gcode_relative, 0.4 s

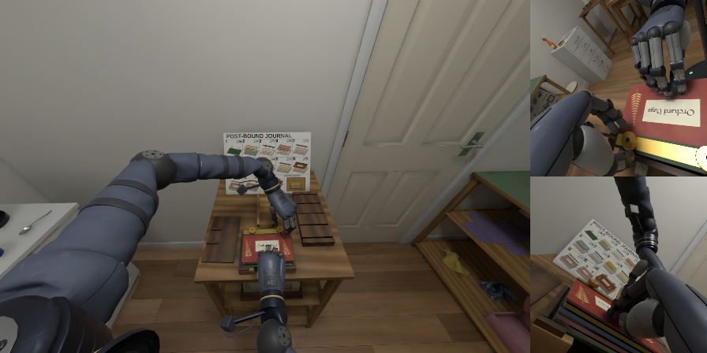R 398 120 77, 68 25 -69, 65 24 72, 0, tips 12 49 122, 22 49 125, 3 53 128, -13 46 121, -28 49 109. L 510 95 96, -4 -7 -100, 50 86 -8, 31, tips 15 -23 124, 24 -70 125, 6 -69 125, -10 -40 66, -21 -39 59. Base. Camera 131 27 632, 74 25 -63, 32 -95 0

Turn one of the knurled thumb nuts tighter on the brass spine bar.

T2 G91 G1 X0.1 Y0.7 Z-4.3 A0.0 B0.0 C0.0 S30.8
